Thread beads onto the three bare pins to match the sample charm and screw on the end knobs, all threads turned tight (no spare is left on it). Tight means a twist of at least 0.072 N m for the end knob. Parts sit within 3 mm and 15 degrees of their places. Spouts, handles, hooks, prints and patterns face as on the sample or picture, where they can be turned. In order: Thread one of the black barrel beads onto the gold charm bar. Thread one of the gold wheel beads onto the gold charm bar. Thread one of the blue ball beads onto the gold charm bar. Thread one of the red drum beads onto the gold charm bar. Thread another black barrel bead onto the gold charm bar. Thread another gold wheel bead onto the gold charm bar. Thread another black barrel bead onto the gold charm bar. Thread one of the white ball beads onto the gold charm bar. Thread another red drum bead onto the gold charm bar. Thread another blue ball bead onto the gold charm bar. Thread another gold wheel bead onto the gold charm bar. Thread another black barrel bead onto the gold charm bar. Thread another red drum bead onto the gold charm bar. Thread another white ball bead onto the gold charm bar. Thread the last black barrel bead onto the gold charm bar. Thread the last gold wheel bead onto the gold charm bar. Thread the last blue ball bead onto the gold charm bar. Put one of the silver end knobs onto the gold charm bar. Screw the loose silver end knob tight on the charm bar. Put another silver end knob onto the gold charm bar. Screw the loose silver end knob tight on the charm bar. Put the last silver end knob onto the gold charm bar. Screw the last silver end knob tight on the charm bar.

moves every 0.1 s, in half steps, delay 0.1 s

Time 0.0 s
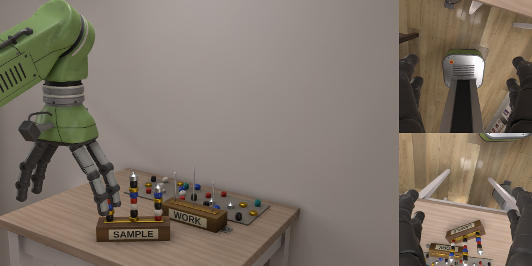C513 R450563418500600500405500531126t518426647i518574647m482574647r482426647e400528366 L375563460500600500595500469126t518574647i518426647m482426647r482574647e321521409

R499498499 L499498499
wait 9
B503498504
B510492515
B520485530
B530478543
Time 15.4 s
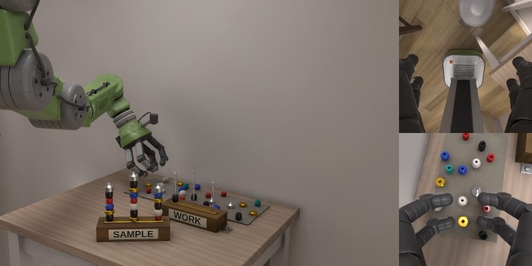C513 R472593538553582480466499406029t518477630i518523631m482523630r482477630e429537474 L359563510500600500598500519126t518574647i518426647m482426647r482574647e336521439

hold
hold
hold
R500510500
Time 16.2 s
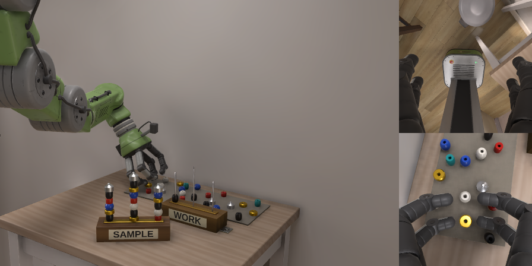C513 R473599539553583481467499406029t518477630i518523631m482523630r482477630e429538474 L359563510500600500598500519126t518574647i518426647m482426647r482574647e336521439

R499508499501500499500i500495500
Ri500495500m500495500r500505500
Rt500502500i500495499m500495500r500505500
Ri500495500
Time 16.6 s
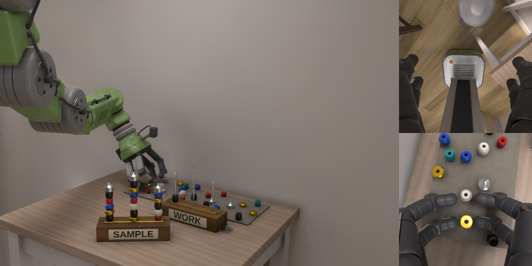C513 R472601539553583481467500406019t518483630i518518631m482518630r482482630e429539475 L359563510500600500598500519126t518574647i518426647m482426647r482574647e336521439

Rt500502500i500495500m500495500r500505500
Rt500503500i500495500m500501500r500499500
Rt500504500i500495500m500501500r500499500
Rt500504500i500495500
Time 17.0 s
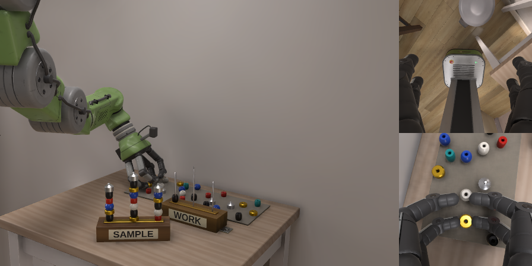C513 R472601539553583482467500406011t518485630i518512631m482516631r482485631e429539475 L359563510500600500598500519126t518574647i518426647m482426647r482574647e336521439

Rt500504500i500495500
Rt500504500i500495500
Rt500503500
Rt500503500
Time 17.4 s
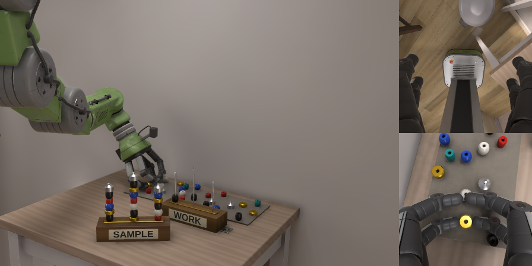C513 R472601539553583482467500406000t518490630i518506631m482516630r482484630e429539475 L359563510500600500598500519126t518574647i518426647m482426647r482574647e336521439

Rt500503500
R500496494t500504500
R503476486500502500500t500500499m500499500r500501500
R510452473500504500500t500500498i500496497m500497499r500503499
R523436445500506500500t500500498i500495497
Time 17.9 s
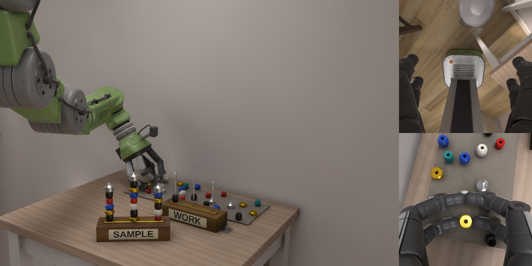C513 R473599538553583481466500406000t518493631i518506632m482517630r482483630e429539473 L359563510500600500598500519126t518574647i518426647m482426647r482574647e336521439

R534434419499510499500t500502499m500497499r500503499
R540436408499512499500r500503499
R541440406499512499500
R543446405497514500500
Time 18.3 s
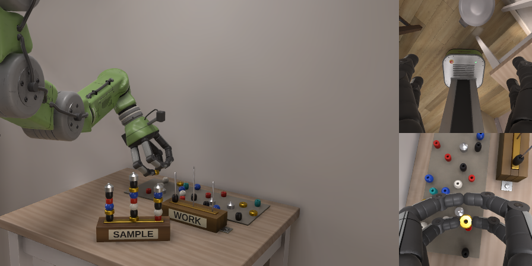C513 R479586523552583479461501408000t518492630i518504630m482516630r482484630e431539461 L359563510500600500598500519126t518574647i518426647m482426647r482574647e336521439

R543450405497514500500
R540454410499512499500
R534462419499510499500
R526478436497510500500e500484469 Le500502500
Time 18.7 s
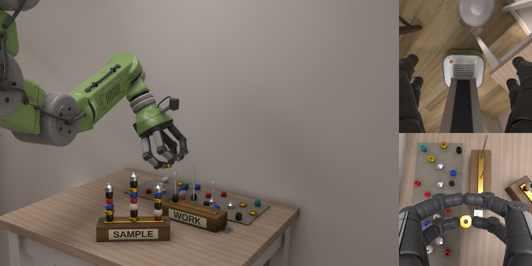C513 R489575503550583475453501412000t518492630i518505630m482516630r482485630e431538448 L359563510500600500598500519126t518574647i518426647m482426647r482574647e336521439

R519492454
R510498476t500501499
R501500493499502499500
Ri500497498
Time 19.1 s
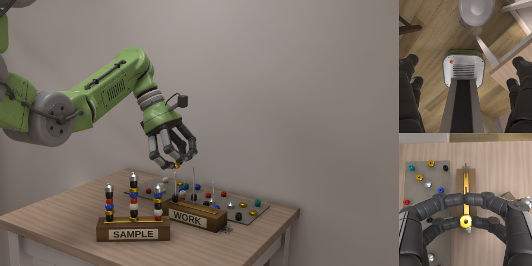C513 R493572493548583472449500414000t518492630i518505630m482516630r482485630e431536442 L359563510500600500598500519126t518574647i518426647m482426647r482574647e336521439

hold
hold
R499504496
R499512496
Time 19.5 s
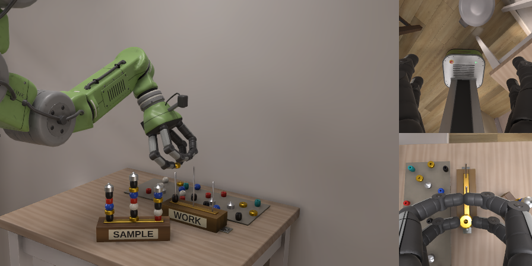C513 R493572493548583471449500414000t518492630i518504630m482516630r482485630e431536443 L359563510500600500598500519126t518574647i518426647m482426647r482574647e336521439

R497514497
R497512497
R499510499t500501499
R499512499
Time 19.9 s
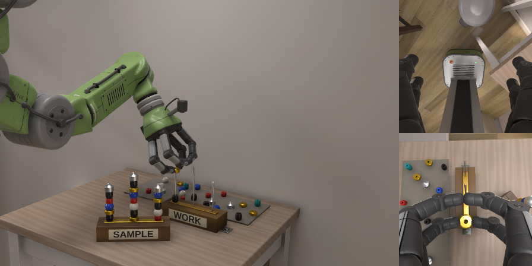C513 R493575493548583471449500414000t518492630i518504630m482516630r482485630e431538442 L359563510500600500598500519126t518574647i518426647m482426647r482574647e336521439

R497520497
R497530497
R500538497
R500544497
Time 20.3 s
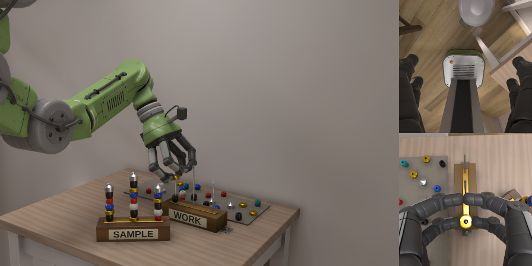C513 R493580493548583471449500414000t518491630i518504630m482516630r482485630e431540442 L359563510500600500598500519126t518574647i518426647m482426647r482574647e336521439

R499536499t500498499i500501499m500499499r500501499
R499524499t500492501i500510500m500502500r500497500
R497512497t500488501i500517501m500505501r500494501
Rt500489501i500516501m500505500
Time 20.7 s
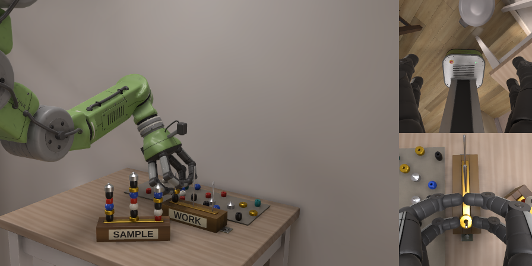C513 R493588493548583471449500414002t518489630i518506630m482516630r482484630e430543441 L359563510500600500598500519126t518574647i518426647m482426647r482574647e336521439

Rm500504500r500496500
hold
R499496499
R499474499t500501500
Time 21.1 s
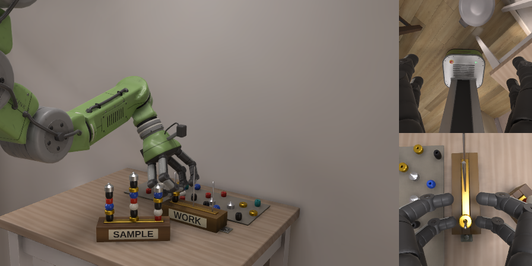C513 R493589493548583471449500414028t518478631i518522631m482521630r482479631e430543441 L359563510500600500598500519126t518574647i518426647m482426647r482574647e336521439

R500446500t500501500
R500428514500484500500i500499500
R503422534500464500500
R505448555500444500500
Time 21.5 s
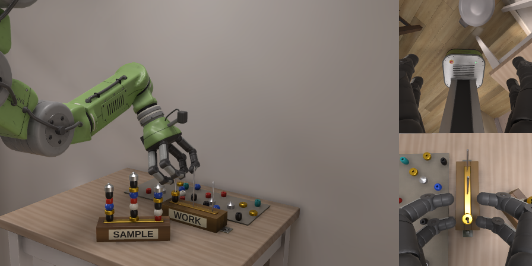C513 R493579495550583474453500412028t518479631i518522631m482521630r482478630e430540442 L359563510500600500598500519126t518574647i518426647m482426647r482574647e336521439

R504490568500432500500
R504520573500426500500
R504534576500422500500
R502544578503422500500
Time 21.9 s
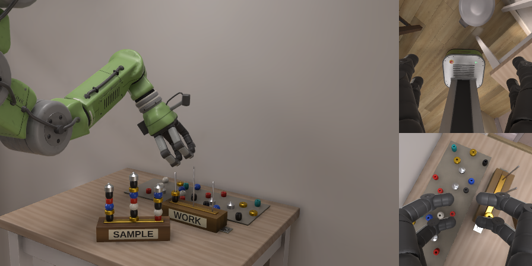C513 R494575510556583499500499400027t518479631i518521631m482521630r482478630e430541441 L359563510500600500598500519126t518574647i518426647m482426647r482574647e336521439

R500550575503422500500
R497554569503426500500
R497554564504434501500
R498552548504448501500
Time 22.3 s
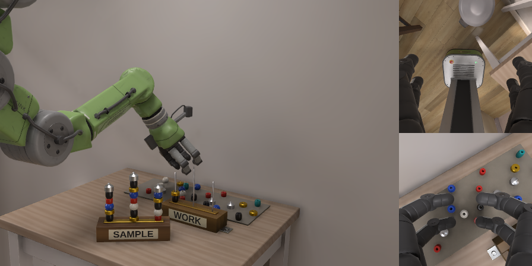C513 R495585527548583529554499416027t518479631i518521631m482521630r482478630e431545441 L359563510500600500598500519126t518574647i518426647m482426647r482574647e336521439

R499542533503464500500
R499526516503480500500
hold
hold
